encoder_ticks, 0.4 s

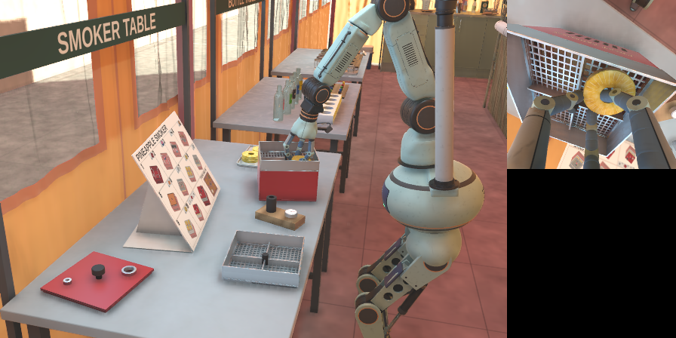R joints -17 10 131 -30 25 -47, 377 73 144, 22 -11 -97, 2 99 -11, 27, tips 0 -21 146, 19 11 147, -18 11 146. Torso joints 270. Base. Camera 149 1821 785, 20 -91 -37, -97 -22 2
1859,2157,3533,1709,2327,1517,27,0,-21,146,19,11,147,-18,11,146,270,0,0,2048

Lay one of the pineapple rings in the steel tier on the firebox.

1859,2156,3533,1709,2327,1517,30,0,-23,146,21,13,147,-21,13,147,270,0,0,2048
